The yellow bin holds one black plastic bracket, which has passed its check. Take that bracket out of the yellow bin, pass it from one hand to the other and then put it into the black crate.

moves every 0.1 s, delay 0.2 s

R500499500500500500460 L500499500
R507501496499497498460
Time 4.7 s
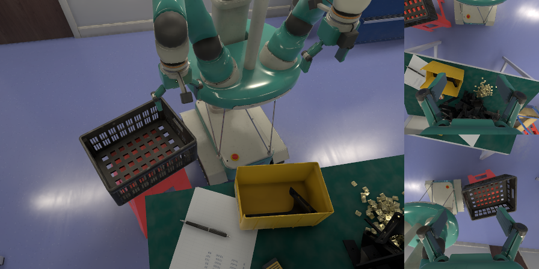C557 R487654378500600500407500465096e482599450 L580632391500600500594500535096e598608452

R519506490497491496460
R532510483495484493500
R542513478494477490460
R546515476493473488460
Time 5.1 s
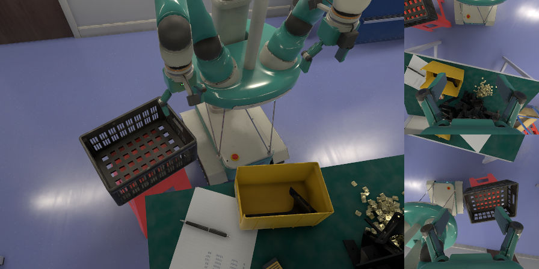C557 R494656374506600497412503453078e483599447 L580632391500600500594500535096e598608452

R548516475492472487466
R548515475491472486500
R548515475491472486500
R548515475492472487500
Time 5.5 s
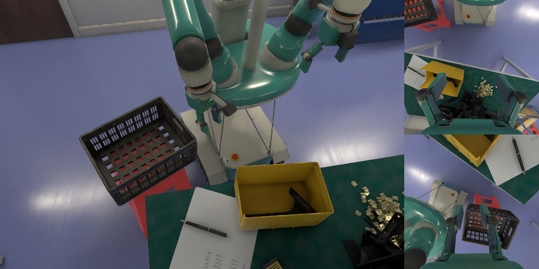C557 R511663364523597493434510425030e484600440 L580632391500600500594500535096e598608452

R548515475492472487500
R547514475491472486500
R546514476491473486500
R540512479493476488500
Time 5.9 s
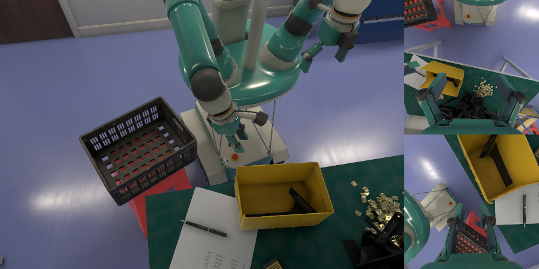C557 R531669353543590495472509404030e489604427 L580633391500600500594500535096e598608452

R533510483494481491500
R521505490496489494500
R509501497498496497500
R501498500499499499500
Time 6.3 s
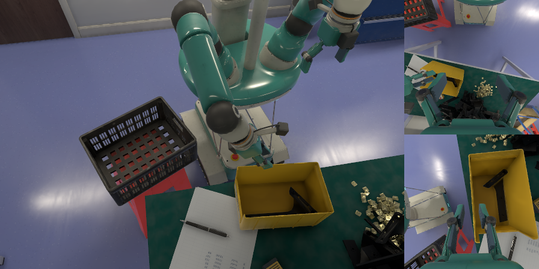C557 R547675345556583503504501400030e495613412 L580633391500600500594500535096e598608452

hold
R499499500
R499505501
R499514502
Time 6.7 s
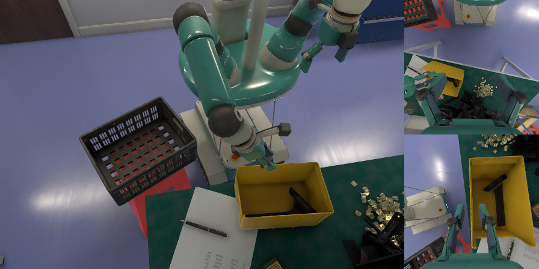C557 R548675344557582503506500400030e496614411 L580633391500600500594500535096e598608452

R499521502
R500523502
R500521501
R499516501
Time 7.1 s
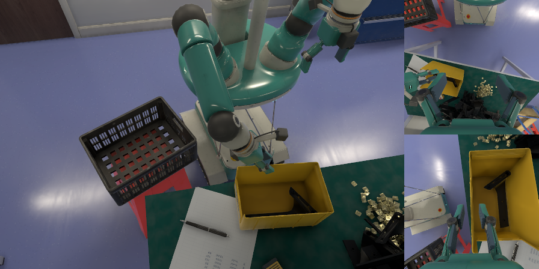C557 R548682345557582503506500400030e496615410 L580633391500600500594500535096e598608451

R499509500
hold
hold
hold
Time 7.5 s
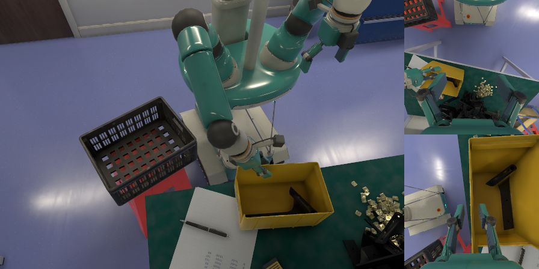C557 R548688345557582503506500400030e495616408 L580633391500600500594500535096e598608452

hold
R500498501
R500497501
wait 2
R500499500500500500470 L500498501500500500460
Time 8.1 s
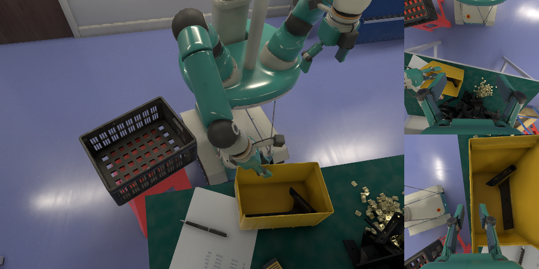C557 R548688345557582503506500400030e495616408 L580633391500600500594500535096e598608452

L500498501500500500460
L500499501500500500460
R500498501 L499499501500500500460
L499499500500500500460
L500498500500500500466
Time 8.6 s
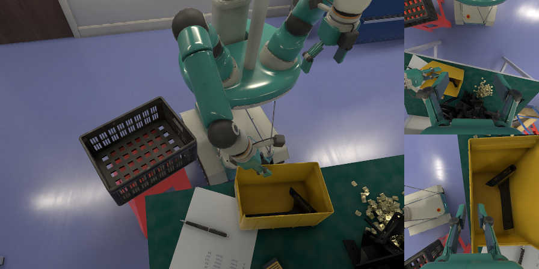C557 R548688345557582503506500400019e495616408 L580632391500600500594500535083e598608452

hold
L500499501
hold
R500493501 L500503498500507499500
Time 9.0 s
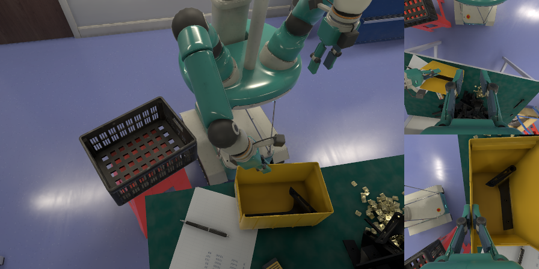C557 R548688345557582503506500400002e495616408 L580632391500600500594500535036e598608451

R500485501 L502510495501518499500
R503478508500497500500 L503514493502527498500
R508476518499493499500 L503514493502531498500
R514481531499487499500 L502514493502532498500
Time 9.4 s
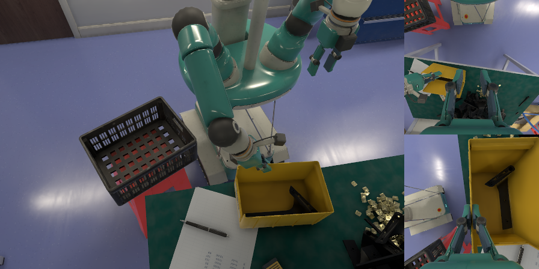C557 R548685345557582504505501400002e496615409 L581635390501600501597499524036e598609451

R518489542499482499500 L503515493501532497500
R520495544499479499500 L504517491501532497500
R518497542500478499500 L504517491502532498500
R515497535500479499500 L504517491502531498500
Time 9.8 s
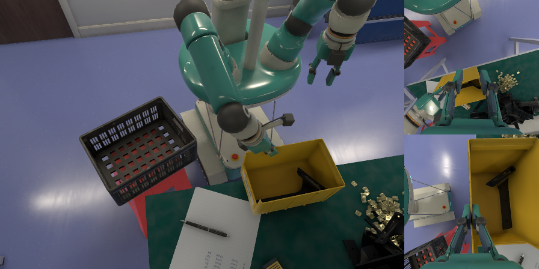C557 R553679357555582514523501403002e497611414 L582642386505600502598495478036e598610449

R512498527500482499500 L504518491502531498500
R507498518499488499500 L503517491502532497500
R503498508499495499500 L503517491501532497500
L503517491501532498500
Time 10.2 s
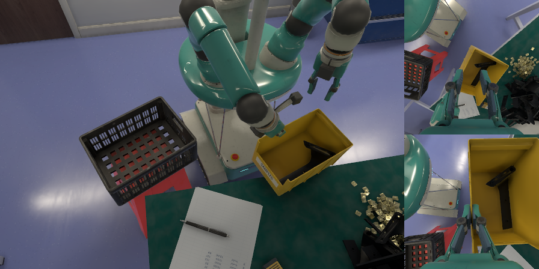C557 R561679372549582530551501414002e501609415 L584650382509600502577494437036e599612447

L504517491502532498500
L504517491502532498500
R499497500500500498500 L503516491502532498500
L503514493501532498500
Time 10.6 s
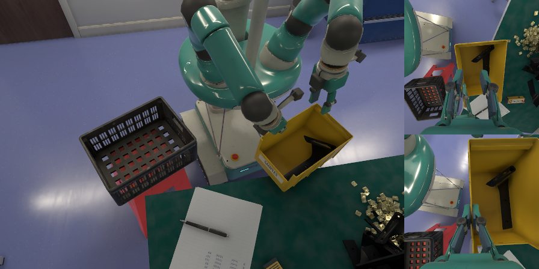C557 R561679374547582532555501416002e501609416 L585658378513599499540494408036e599613446

L502512493501532497500
R500498500499500499500 L502511494501531497500
L502513493502529498500
L502509495501521499500
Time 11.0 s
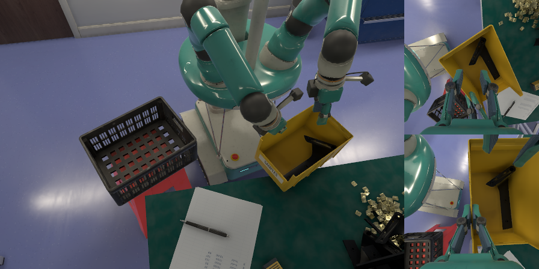C557 R561679373548582532555501416002e501609416 L587664374515599495494496400036e600613445

hold
L500499501
L500499501500500500500
hold
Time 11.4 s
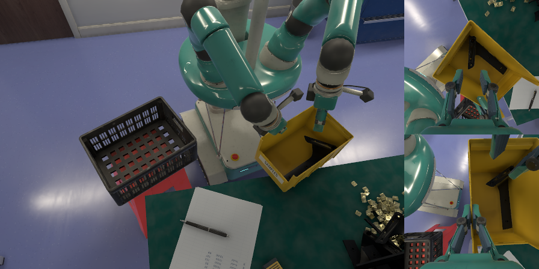C557 R561679373548582532555500416002e501609416 L587669372516598492464498407036e601613445

hold
L501505500
L502516500500500501500
L504529499500501502500
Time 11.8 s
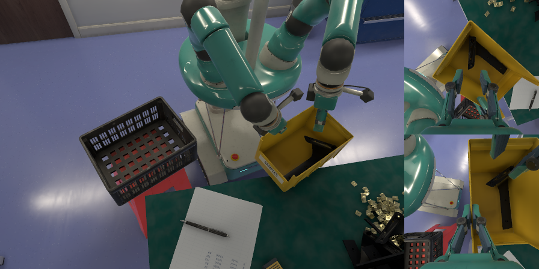C557 R561679373548582532555500416002e501609416 L587669372515598492464498407036e601613445

L505536498500501502500
L505537497501501501500
L504534498
L504527499
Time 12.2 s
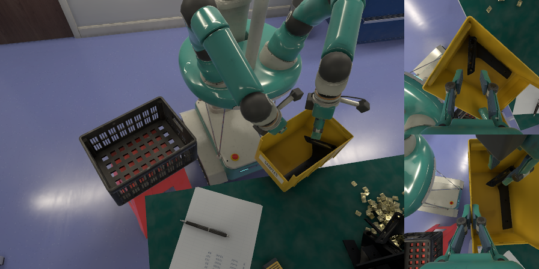C557 R561679373548582532555500416002e501609416 L589680371513599493464498407036e603614444

L503519500
L501510500
L500504500
hold
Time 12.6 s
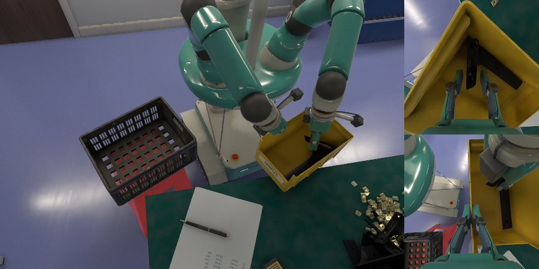C557 R561679373548582532555500416002e501609416 L591693370513599493463499407036e605617441

hold
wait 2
L500497501
L500496501
hold
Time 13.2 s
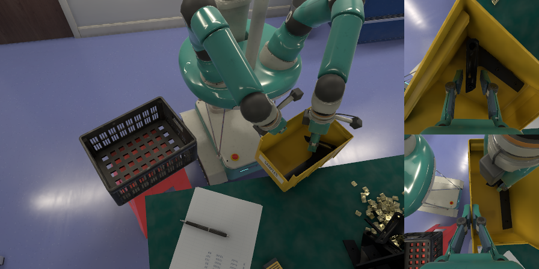C557 R561679373548582532555500416002e501609416 L591694370513599493463499407036e605618440

hold
L499498501500500500464
hold
L500499501
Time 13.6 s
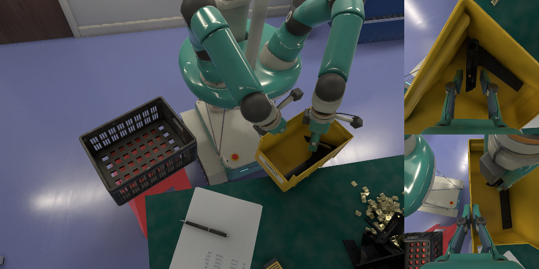C557 R561679373548582532555500416002e501609416 L591693370513599493463498407036e605617440

hold
hold
hold
hold
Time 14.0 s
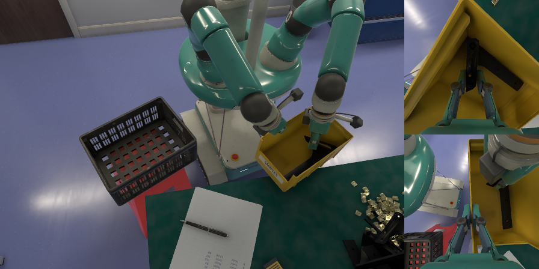C557 R561679373548582532555501416002e501609416 L591693370513599493463498407021e605617440

L498492501
L496482502
L494470503500500500500
L493460503
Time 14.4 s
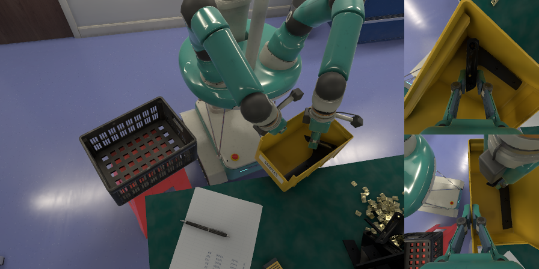C557 R561679373548582532555501416002e501609415 L590692370513599493463498407020e605617441

L494453502
L497449501
L499449501
L500452501
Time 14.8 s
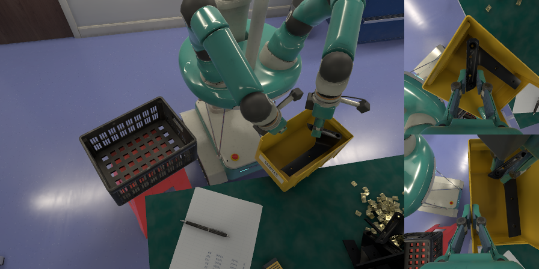C557 R561679373548582532555500416002e501609416 L588672371513599493463498407020e602614444

L500459501
L499467501
L500479500
L500491500
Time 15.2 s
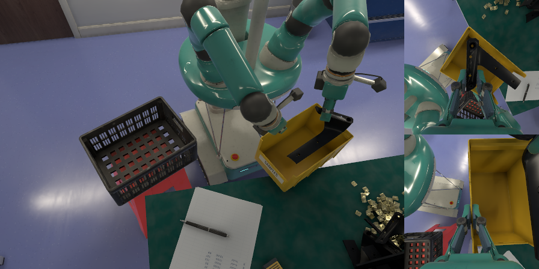C557 R561679373548582532555500416002e501609416 L588656371513599493463498407020e600615443

hold
hold
hold
hold
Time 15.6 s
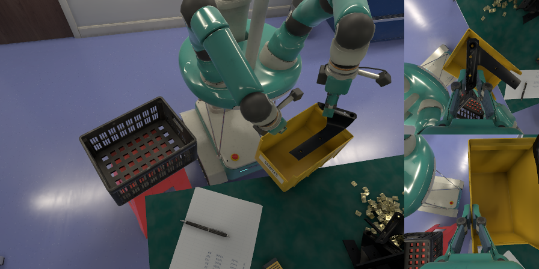C557 R561679373548582532555500416002e501609416 L588653371513599493463498407020e598616442

R495498490499508499500
R490498478499516499500
R484497466500522499500
R481497459500524499500
R479498454500525499500
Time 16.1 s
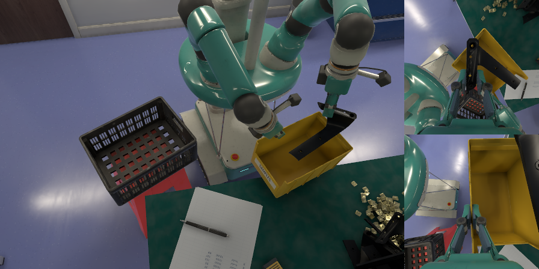C557 R559679367552582524542500409002e499609416 L588653371513599493463498407020e598616442

R479500454499523499500
R484509464499515499500
R490517477499506499500
R495519490
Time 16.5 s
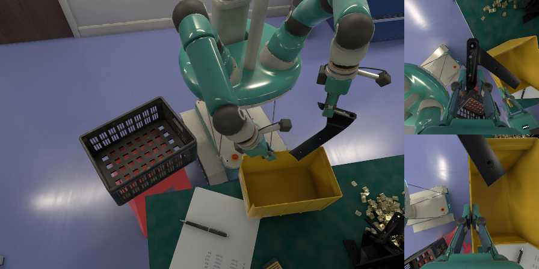C557 R550679348557582505508500400002e496612413 L588653371513599493463498407020e598616442

R498515497
R500507501499500500500
R500501502
hold
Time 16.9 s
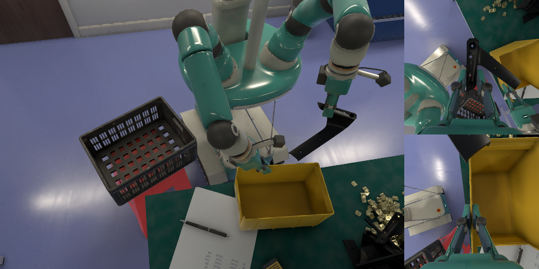C557 R548687344558582503506500400002e495616408 L588653371513599493463498407020e598616442

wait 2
R500499501501500500540
R500499501501500500540
R500499501500500500540
R500499501500500500540
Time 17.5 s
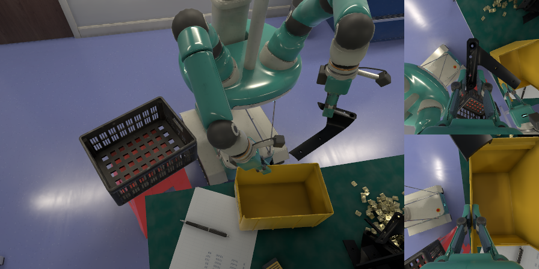C557 R548687344558582503506500400002e495616408 L588653371513599493463498407020e598616442

R500499501500500500540
hold
hold
hold
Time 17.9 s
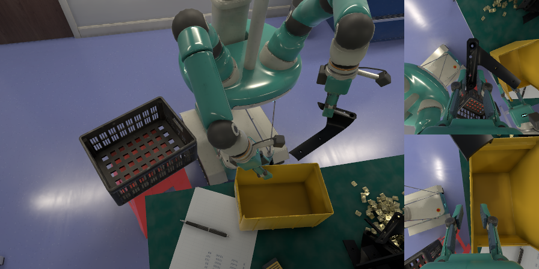C557 R548688344558582503506500400043e495616408 L588653371513599493463498407020e598616442

R500493500 L499498503500502500500
R500481500 L496498507500506500500
R500468502500500501500 L494498512499510500500
R499458504500500503500 L492498516499513500500
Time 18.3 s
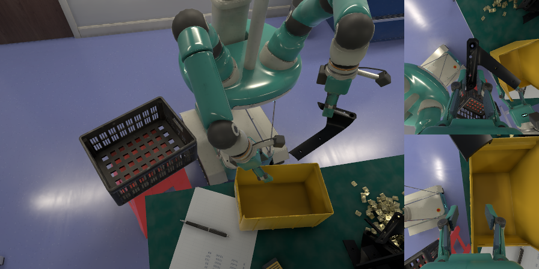C557 R548686344558582503506500400056e496616409 L588653372513599493461498408020e598615443

R499453508501500506500 L491498518500516500500
R499454516501500510500 L490498519500516500500
R499459525501499513500 L490498519500516500500
R499467535501499515500 L491498519500516500500
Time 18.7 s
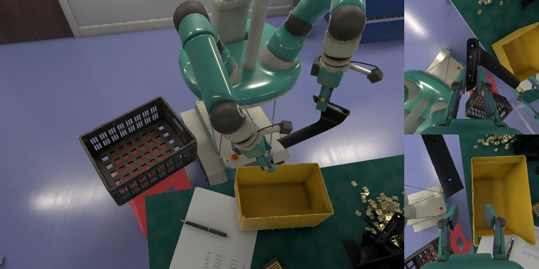C557 R548671346554584504506501400056e497612412 L585653377512599490446498416020e601609450

R499476541502499515500 L492498516500516500500
R499484544502499515500 L493498513500514501500
R498489541501500515500 L495498510500510501500
R498493534501500513500
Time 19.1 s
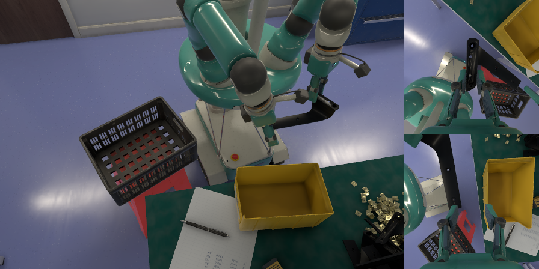C557 R548657359535593506506504400056e499605422 L581653385509599488428498431020e603604458

R499495523501499509500
R500498511 L500499500501500500500
R500499503501500501500 L500499500
hold
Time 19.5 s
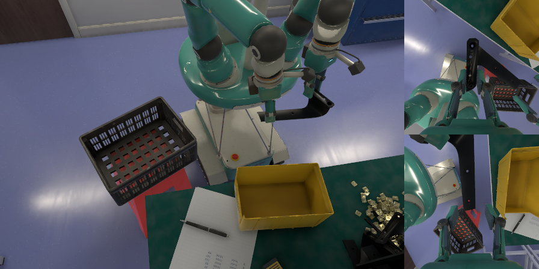C557 R547654373518598507506506400056e499601430 L580652387507599487422497438020e604603461

hold
R505506502
R509513503
R510517503
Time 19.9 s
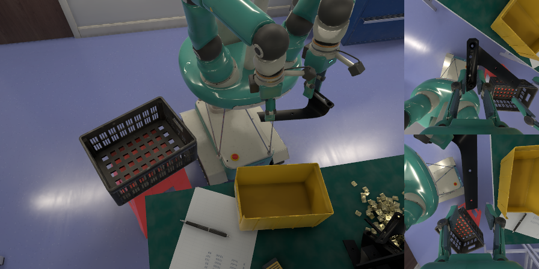C557 R547654374517598508506507400056e499601430 L580653387507599488422498438020e604603460

R508518503
R505516503
R503511502
R501505501
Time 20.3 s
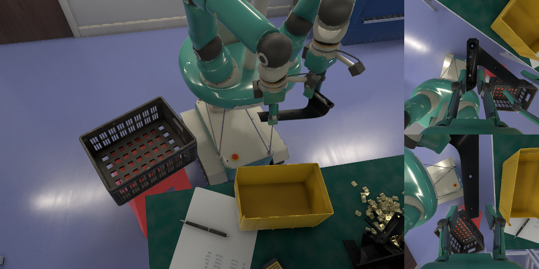C557 R551661375517598508506507400056e500601429 L580653387507599488422498438020e604603460

hold
hold
R500498500
R500498500500499499460
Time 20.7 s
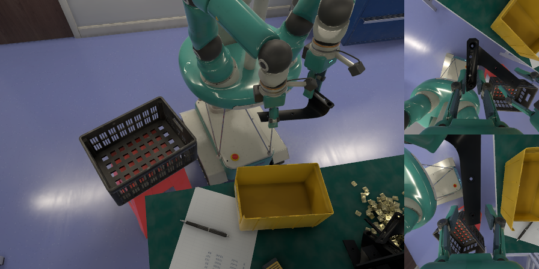C557 R552665375517598508506507400056e500601429 L580653387507599488422498438020e604603460

R500499500500499500460
R500499500500500500460
hold
R500499501500500500460
R499499501500500500466
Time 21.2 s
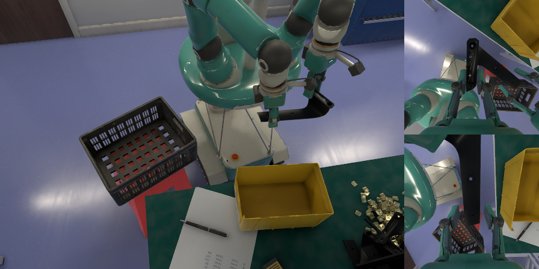C557 R552665375517598508506507400046e500601429 L580653387507599488422498438020e604603460

hold
hold
L500499500
hold
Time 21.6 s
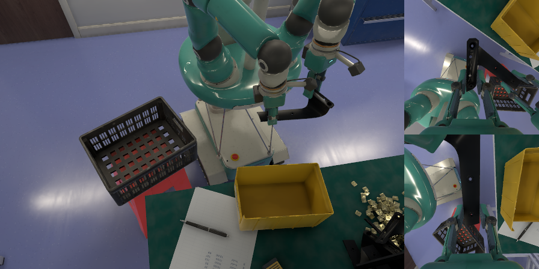C557 R552665375517598508506507400032e500601429 L580653387507599488421498438020e604603460

hold
L500499500499500499526
hold
R500498501
hold
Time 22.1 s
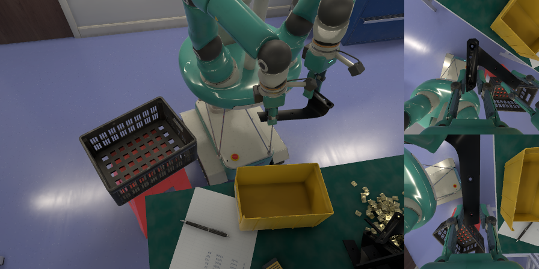C557 R552665375517598508506507400032e500601429 L580653387508599487421498438024e604603460

hold
hold
L499492502
L499479504
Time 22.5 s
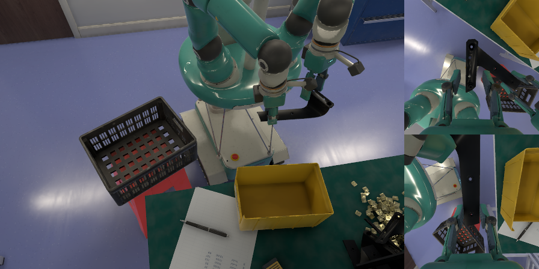C557 R552665375517598508506507400032e500601429 L580653387508599487421498438046e604603460

R494500501 L500468510
R483502504 L505464518
R470505507 L510467525
R460510509 L514474531
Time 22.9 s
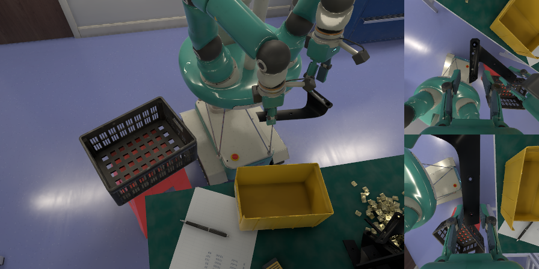C557 R550665375517598508506507400032e500601429 L580644390508599487421498438046e603602461

R454515510499499501500 L515482530
R451519510499498501500 L513487524
R450522510499498501500 L508492515
R450524510499498501500 L503496507501500500500
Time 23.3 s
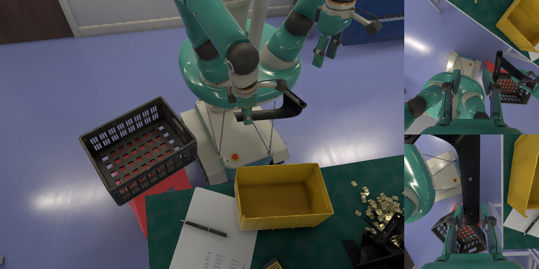C557 R533671380517598507507506400032e491600436 L586634401508599486421498438046e608598471

R450524510499498502500
R451525510499498502500
R452526510499498502500
R452526510498498502500 L500499500
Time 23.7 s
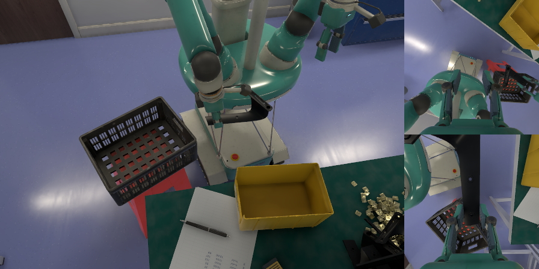C557 R509683385516599507510505401032e483599446 L588633404507599487421498438046e610597475

R452526510498497502500
R452527509
R451527509499498502500
R451527509499498502500
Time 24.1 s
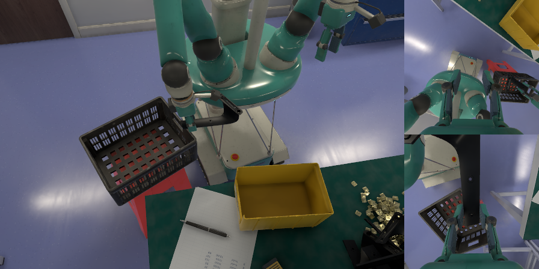C557 R492693389514599505513503401032e481599448 L588633404508599487421498438046e610597475

R452527510499497502500
R452527510499497502500
R452527509499498502500
R452528508498498502500
